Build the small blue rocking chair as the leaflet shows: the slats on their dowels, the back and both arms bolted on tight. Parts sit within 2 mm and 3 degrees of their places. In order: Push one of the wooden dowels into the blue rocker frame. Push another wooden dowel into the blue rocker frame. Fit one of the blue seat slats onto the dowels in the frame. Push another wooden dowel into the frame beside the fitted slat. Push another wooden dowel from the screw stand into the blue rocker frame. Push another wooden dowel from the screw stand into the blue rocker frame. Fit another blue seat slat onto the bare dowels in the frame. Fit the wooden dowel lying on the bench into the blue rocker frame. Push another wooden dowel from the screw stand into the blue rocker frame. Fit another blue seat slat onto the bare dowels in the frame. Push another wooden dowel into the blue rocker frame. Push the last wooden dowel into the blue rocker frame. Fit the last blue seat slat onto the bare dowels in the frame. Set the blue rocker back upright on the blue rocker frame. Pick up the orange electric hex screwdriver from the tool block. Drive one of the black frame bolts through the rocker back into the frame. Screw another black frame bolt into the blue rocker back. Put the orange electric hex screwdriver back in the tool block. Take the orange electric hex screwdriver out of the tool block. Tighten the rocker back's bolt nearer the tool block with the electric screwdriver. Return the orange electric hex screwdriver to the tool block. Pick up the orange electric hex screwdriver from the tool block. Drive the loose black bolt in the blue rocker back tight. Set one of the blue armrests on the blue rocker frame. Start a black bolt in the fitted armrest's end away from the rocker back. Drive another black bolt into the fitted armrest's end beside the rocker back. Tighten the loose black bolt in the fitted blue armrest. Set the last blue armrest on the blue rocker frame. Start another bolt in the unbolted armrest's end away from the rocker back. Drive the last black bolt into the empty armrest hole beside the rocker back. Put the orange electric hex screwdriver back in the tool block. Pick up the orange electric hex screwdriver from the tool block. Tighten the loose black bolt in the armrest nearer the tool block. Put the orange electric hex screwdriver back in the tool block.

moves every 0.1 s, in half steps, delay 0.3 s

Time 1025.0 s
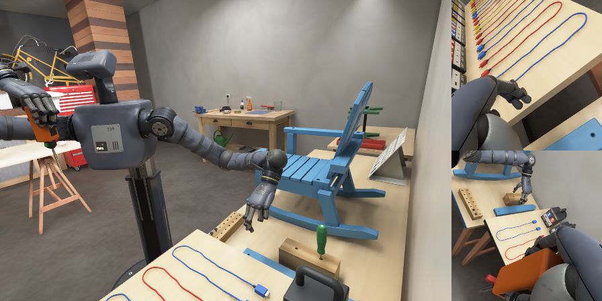C518 R362520414500600500600500493038t520520624i520571625m503573626r487562621l472567609e273516421 L519622413499600500567500574073t515497625i524409626m507409626r490460565l479461560e493589490

L499540499
L499516501
hold
hold
hold
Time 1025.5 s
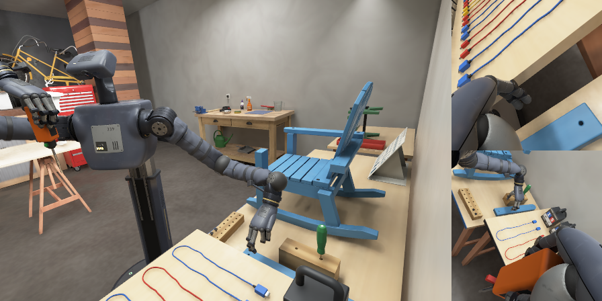C518 R362520413500600500600500493038t520520624i520571625m503573626r487562621l472567609e273516421 L519638413500600500565500576073t515497625i524409626m507409626r490460565l479461560e489593490

hold
L511520491
L524542482r500499500l500500499
L530558476t500499500i500501500m500501500r500499501l501500500
L530562476t500500499i500499500r500499500l500500499
L523560483t500500499
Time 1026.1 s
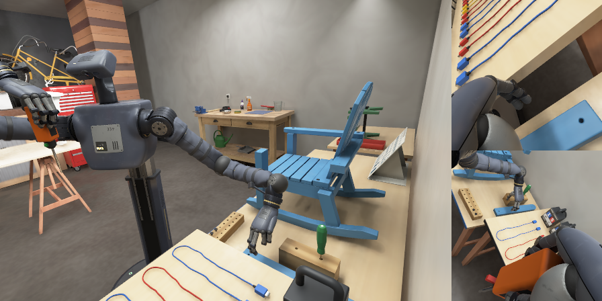C518 R362520414500600500600500493038t520520624i520571625m503573626r487562621l472567609e273516421 L521642411500600500565500576073t515497625i524409626m507409626r490460565l479461560e490593487

L511552491i500501500l499500500
L503544497l500500501
L500536500t500499501r500501501
L500522500
hold
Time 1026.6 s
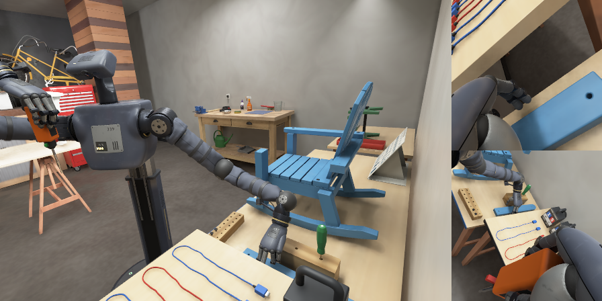C518 R362520413500600500600500493038t520520624i520571625m503573626r487562621l472567609e273516421 L526657407500600500565500576072t515497624i524410626m507410626r490459566l478461559e490594477

hold
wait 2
Lt500498500i500503500m500504500
Lt500497500i500504500m500505500
hold
Lt500497500i500504500m500505500
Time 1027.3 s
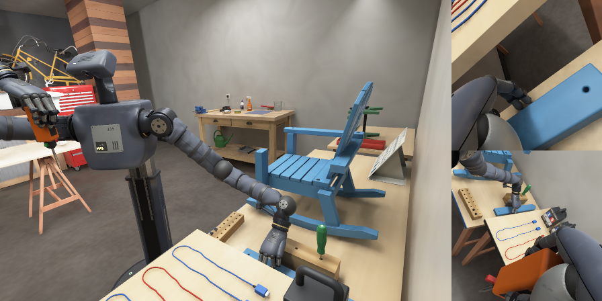C518 R362520413500600500600500493038t520520624i520571625m503573626r487562621l472567609e273516421 L526660407500600500565500576071t515496625i524410626m507410626r491460567l479461560e490594476

Lt500497500i500504500m500505500
Li500504500m500505500
Lt500497500i500504500m500506500
Lt500497500i500505500m500506500
Lt500497500i500505500m500500499
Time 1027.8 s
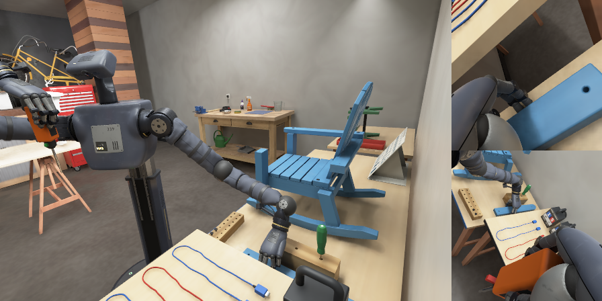C518 R362520413500600500600500493038t520520624i520571625m503573626r487562621l472567609e273516421 L526660407500600500565500576060t515492625i524416626m507418626r491460567l479461560e490594476

Lt500501500i500505500
Li500501500m500502500
Lt500491499i499505499m500507499r500499498l500500499
Lt501480498i499509499m499512498r500500497l501500497
Lt501472495i499512498m499513496
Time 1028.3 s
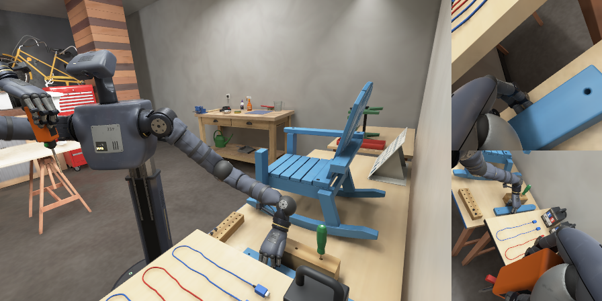C518 R362520413500600500600500493038t520520624i520571625m503573626r487562621l472567609e273516421 L526660407500600500565500576055t515491625i524422626m507420625r491460567l479461560e490594476

Lr500500497
Lt502472495i499514497m500515496r500500497l501500497
hold
Lr499500497
Lr499500497l500500498
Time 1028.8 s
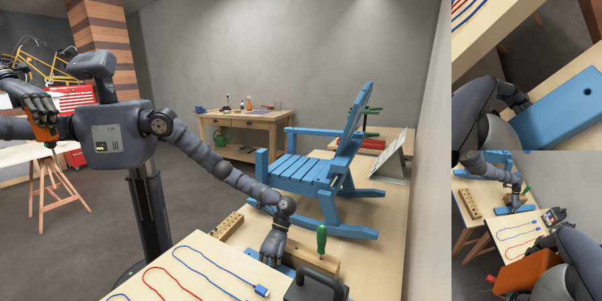C518 R362520413500600500600500493038t520520624i520571625m503573626r487562621l472567609e273516421 L526660407500600500565500576051t515488624i524423625m506423625r491460563l479461557e490594476

L497500503
L486498514r500499497l500500498
L472498525
L465498530
L463498531r500499499l500499499
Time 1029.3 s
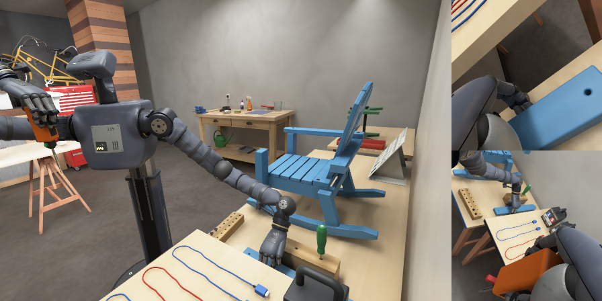C518 R362520413500600500600500493038t520520624i520571625m503573626r487562621l472567609e273516421 L525660408500600500565500576050t515489625i524424625m507423625r490460559l479461553e489595478

Rt498530491i499484496r501499500 L465498530
L465498530
L465498530r500499499l500499499
L465498530
L466498528
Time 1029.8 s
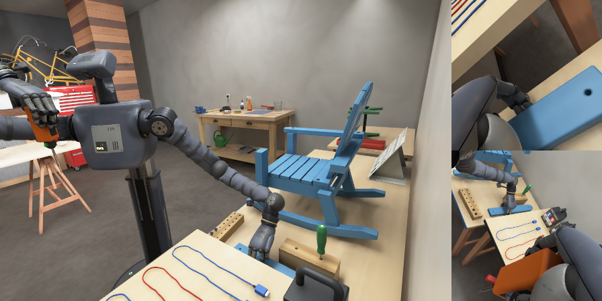C518 R362520413500600500600500493037t520520624i519571625m503573626r488562621l472567609e273516421 L516660416500600500565500576050t515489625i524424625m507423625r490459557l479460552e484599490

L470496527r499499499l500499500
L480498517
hold
hold
hold
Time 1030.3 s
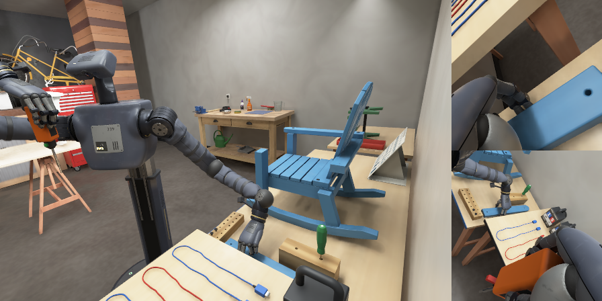C518 R362520413500600500600500493037t520520624i519571625m503573626r488562621l472567609e273516421 L508660423500600500565500576050t515489625i524424625m507423625r490458556l478458551e479600499

Lt501486498i499507499m499507498
Lt501500500i499500500m500501500
Lt500501500i500498500m500499500
Lt500502500i500497500m500497500
Lt500503500i500496500m500496500
Lt500506500i500491500m500491500r500501502l500501501
Lt500507500i500490500m500490500r500502506l500500503
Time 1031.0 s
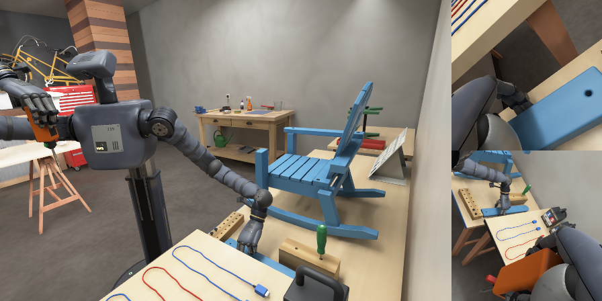C518 R362520413500600500600500493037t520520624i519571625m503573626r488562621l472567609e273516421 L508660423500600500565500576055t515491624i524422625m507422625r490457556l478458551e479600499

Lt500503500i500492500m500492500l500501504
Lr501502504l501503504
Lr500500505l501502505
hold
hold
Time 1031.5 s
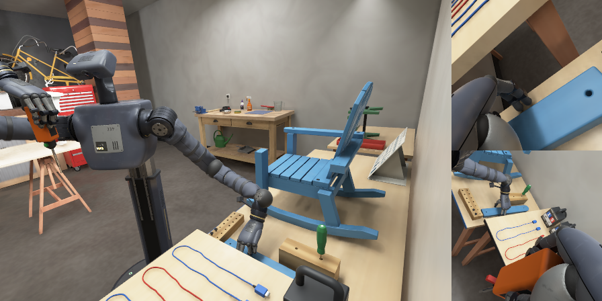C518 R362520413500600500600500493037t520520624i519571625m503573626r488562621l472567609e273516421 L508660422500600500565500576072t515497625i524411625m507411625r490459561l478459554e479600499

Lr500500502l501500502
hold
L508498494
L520500483
L530500473
L535500470
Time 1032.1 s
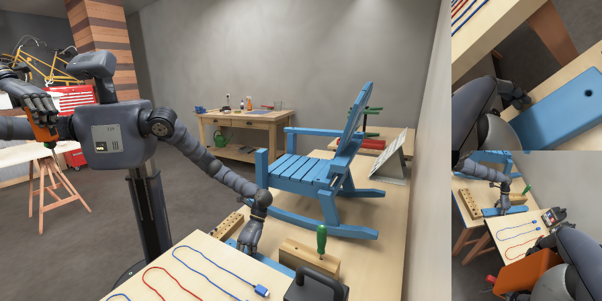C518 R362520413500600500600500493037t520520624i519571625m503573626r488562621l472567609e273516421 L508660423500600500565500576072t515497624i524410625m507410625r490460566l479461560e479600499

L537500469
L537500469
L535498470
Rt497530490i501485496m502488496 L535498470
L534500472
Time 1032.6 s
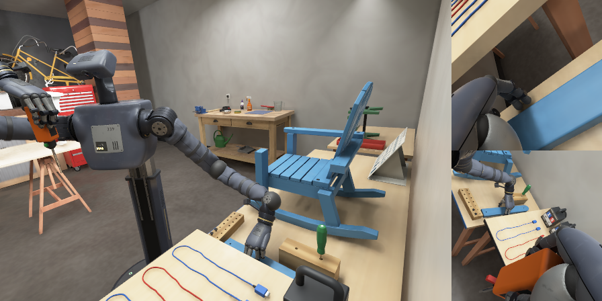C518 R362520413500600500600500493037t520520624i519571625m503573626r488562621l472567609e273516421 L516660415500600500565500576072t515497624i524410625m507410625r490460566l479461560e485598488

L532500473
L524500482
L511500491
Rt498531491i500484496m500487496
hold
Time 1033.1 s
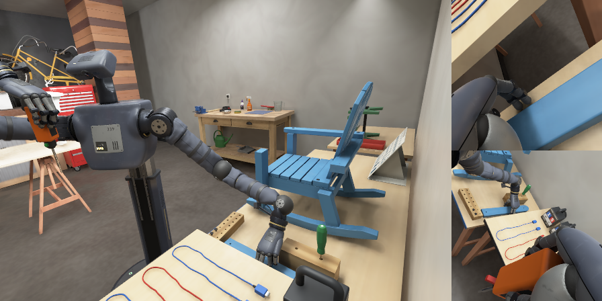C518 R362520413500600500600500493038t520520624i520571625m504573626r488563621l472567609e273516421 L525660408500600500565500576072t515497624i524410625m507410625r490460566l479461560e490594476

hold
hold
hold
Rt499530491 L497500500
hold
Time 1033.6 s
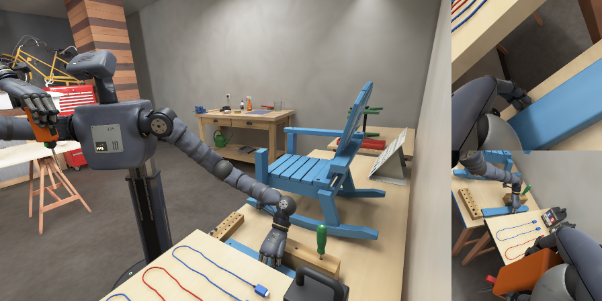C518 R362520413500600500600500493038t519520624i520571625m504573626r488563621l472567609e273516421 L526660407500600500565500576072t515497624i524410625m507410625r490460566l479461560e490594476

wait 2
Lt500495500i500505500m500505500
hold
Li500505500m500505500
Lt500496500i500505500m500505500
Rt500529491i500485496m501488496r500499500 Lt500496500i500505500m500505500
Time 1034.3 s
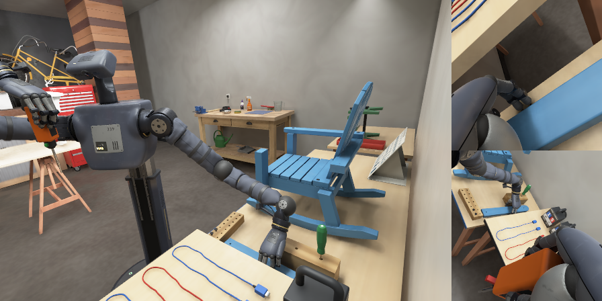C518 R362520413500600500600500493038t520520624i520571625m504573626r488563621l472567609e273516421 L526660407500600500565500576065t515494624i524414625m507414625r490460566l479461560e490594476

Lt500496500i500505500m500505500
Lt500496500i500505500m500505500
Lt500501500i500505500m500505500
Lt500500499i500501500m500501500
Rt500530491i499484496m500487496 Lt500490500i499504500m500504499r500500499l500500499
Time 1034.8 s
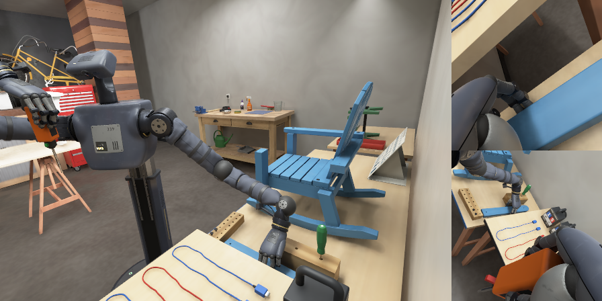C518 R362520413500600500600500493038t520520624i520571625m504573626r488563621l472567609e273516421 L526660407500600500565500576054t515490624i524421625m507420626r490460566l479461560e490594476

Lt501478498i499507499m499508498r500500497l500500497
Lt502471495i499512498m499512496
Lt502473495r500500497l501500497
Lt502472494i499514497m500514496r500500497l501499497
Lt502473495
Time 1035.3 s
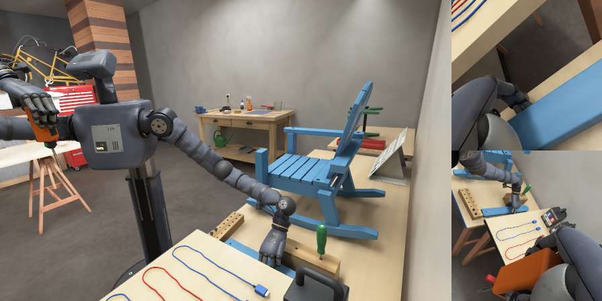C518 R362520414500600500600500493037t521520624i519571625m503573626r488563621l472567609e273516421 L526660407500600500565500576051t515488625i523422625m506422625r490460564l479461557e490594476

Lr500500497l500500498
Li499514498r500500497l500500498
Rt498529491i501485496m501488496
Lr500499497l500499498
L501498501
hold
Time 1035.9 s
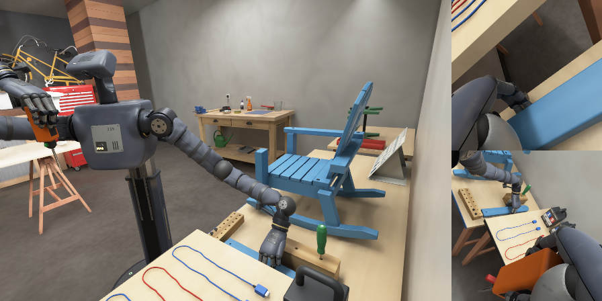C518 R362520413500600500600500493037t521520624i519571625m503573626r488563621l472567609e273516421 L526660407500600500565500576050t515487624i524422625m507422625r490460559l479460553e490594476

Lr500499499l500499499
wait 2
L500472500r499499499l500499499
L500446500
L500428500
L497422503
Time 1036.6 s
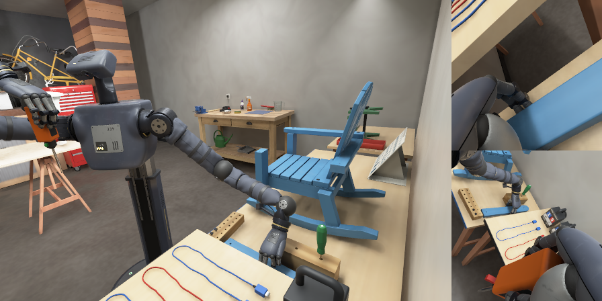C518 R362520413500600500600500493038t521520624i520571625m504573626r488563621l472567609e273516421 L526660407500600500565500576051t515487624i524422625m507422625r490458557l478459551e490594477

L496408499500494500500
L493398493499488501500
L492390492499484501500
L490386490501484501500
L490384490501482501500
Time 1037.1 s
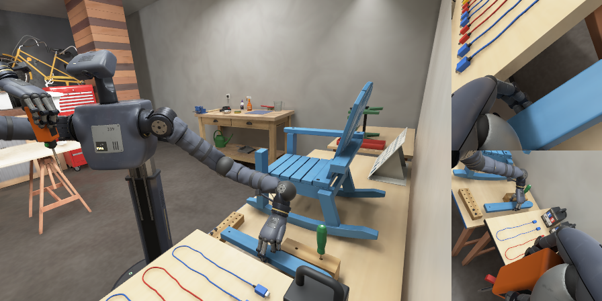C518 R362520413500600500600500493038t521520624i520571625m504573626r488563621l472567609e273516421 L525640407500600500563500578051t515487624i524422625m507422625r490458556l478458551e493591484

L489384492500482500500
L489384492500482500500
L487382490500482500500
L484382484500482500500
L480386480500484500500
